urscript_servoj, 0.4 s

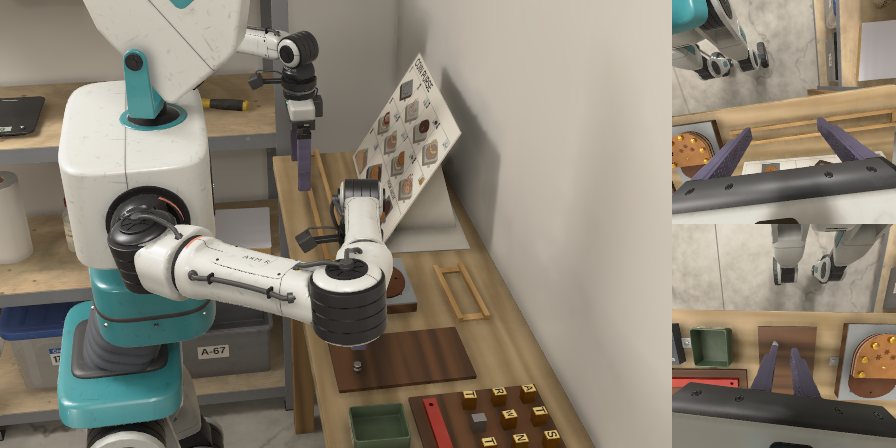R joints 101 46 -102 125 -86 82 -92, 359 -162 69, 0 1 -100, 18 98 1, 24. L joints 109 75 -99 127 100 -95 48, 344 314 128, 0 0 -100, 5 100 0, 120. Torso joints 383. Base. Camera 102 -1215 957, 17 83 -53, 98 -20 0
servoj([1.7565, 0.8025, -1.7745, 2.1800, -1.5055, 1.4326, -1.6001]) # right
rq_move(207) # right
servoj([1.9079, 1.3160, -1.7249, 2.2102, 1.7450, -1.6566, 0.8454]) # left
rq_move(15) # left
set_torso([0.383])
set_base([0.000, 0.000, 0.0000])

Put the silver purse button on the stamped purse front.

servoj([1.7300, 0.8487, -1.8374, 2.2034, -1.5713, 1.3910, -1.6200]) # right
servoj([1.9046, 1.3159, -1.7275, 2.2134, 1.7396, -1.6533, 0.8480]) # left
set_torso([0.385])
set_base([0.000, 0.000, -0.0002])
